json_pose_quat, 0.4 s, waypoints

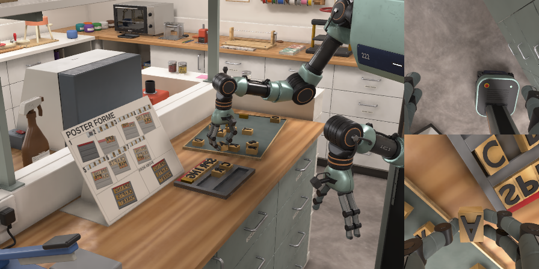R 491 -372 66, -1 -6 -100, 100 9 -1, 25, tips 0 -22 145, 12 21 146, -12 20 147. L 497 281 107, 0 0 -100, 0 -100 0, 126, tips 0 75 145, 12 -74 147, -12 -74 147. Base. Camera 1261 1152 760, -38 -85 -36, -91 41 0
{"right": {"position": [0.491, -0.372, 0.066], "rotation": [0.018, 0.674, 0.738, -0.023], "gripper": 0.025, "thumb": [0.000, -0.022, 0.145], "index": [0.012, 0.021, 0.146], "middle": [-0.012, 0.020, 0.147]}, "left": {"position": [0.497, 0.281, 0.107], "rotation": [0.000, -1.000, 0.000, 0.001], "gripper": 0.126, "thumb": [0.000, 0.075, 0.145], "index": [0.012, -0.074, 0.147], "middle": [-0.012, -0.074, 0.147]}, "base": [0.000, 0.000, 0.000]}

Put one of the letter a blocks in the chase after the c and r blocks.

{"right": {"position": [0.559, -0.283, 0.065], "rotation": [0.039, 0.548, 0.835, -0.027], "gripper": 0.011, "thumb": [0.000, -0.012, 0.143], "index": [0.012, 0.014, 0.145], "middle": [-0.012, 0.013, 0.145]}}
